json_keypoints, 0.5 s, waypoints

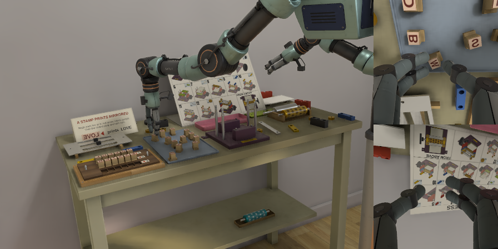R 454 -243 205, 82 -1 -58, 2 100 1, 29, tips 0 -24 146, 12 22 147, -12 22 147. L 626 272 49, 0 0 -100, -90 43 0, 18, tips 0 18 145, 12 -17 146, -12 -17 146. Base. Camera -429 1104 479, 69 -65 -30, -70 -71 -7
{"right": {"points": [355.9, -241.6, 274.0, 453.4, -267.0, 204.3, 454.3, -218.3, 204.9], "thumb": [0.0, -23.9, 145.5], "index": [11.5, 21.9, 146.8], "middle": [-11.5, 21.9, 146.8]}, "left": {"points": [626.5, 271.7, 168.9, 609.0, 279.9, 49.0, 643.5, 263.5, 48.9], "thumb": [0.0, 18.3, 145.5], "index": [11.5, -17.2, 146.5], "middle": [-11.5, -16.9, 146.2]}, "base": [0.0, 0.0, 0.000]}

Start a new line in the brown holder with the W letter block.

{"right": {"points": [355.9, -241.2, 274.0, 453.3, -266.8, 204.4, 454.3, -218.0, 204.9], "thumb": [0.0, -23.7, 145.8], "index": [11.5, 22.2, 146.9], "middle": [-11.5, 22.2, 146.9]}, "left": {"points": [625.9, 270.1, 153.8, 608.6, 278.4, 33.9, 642.9, 261.9, 33.8], "thumb": [0.0, 18.4, 145.5], "index": [11.5, -17.5, 146.4], "middle": [-11.5, -17.0, 146.1]}, "base": [0.2, 0.0, 0.000]}
